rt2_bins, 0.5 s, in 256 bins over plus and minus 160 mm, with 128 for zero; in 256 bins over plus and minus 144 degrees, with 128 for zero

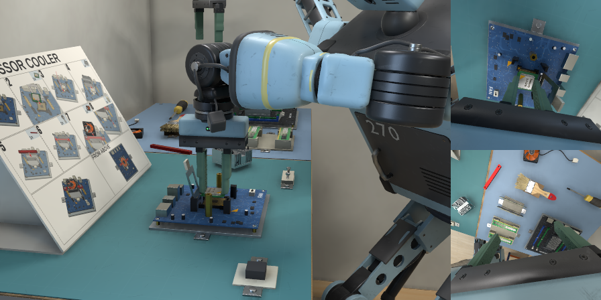R 334 -497 271, 0 0 -100, 0 -100 0, 110. L 561 14 49, 0 1 -100, 81 -59 0, 28. Base. Camera 912 748 348, -43 -86 -28, -89 45 1

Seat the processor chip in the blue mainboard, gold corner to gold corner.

0 128 128 128 128 128 128 0 128 128 119 128 128 128 203 128 128 128
